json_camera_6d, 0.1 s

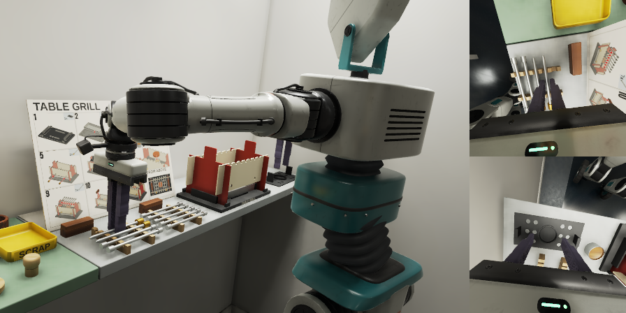R 193 31 1526, -12 97 21, -53 12 -84, 73. L -275 162 859, -12 97 21, -82 -21 53, 13. Base. Camera 397, 12 -97 -21
{"right": {"position": [0.193, 0.031, 1.526], "rotation": [0.839, 0.210, -0.503, -0.532, 0.119, -0.838], "gripper": 0.073}, "left": {"position": [-0.275, 0.162, 0.859], "rotation": [-0.556, 0.114, -0.824, -0.823, -0.215, 0.526], "gripper": 0.013}, "base": [0.000, 0.000, 0.000]}

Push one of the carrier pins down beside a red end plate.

{"right": {"position": [0.193, 0.031, 1.526], "rotation": [0.839, 0.210, -0.503, -0.532, 0.119, -0.838], "gripper": 0.073}, "left": {"position": [-0.275, 0.162, 0.859], "rotation": [-0.555, 0.114, -0.824, -0.823, -0.214, 0.526], "gripper": 0.000}, "base": [0.000, 0.000, -0.001]}
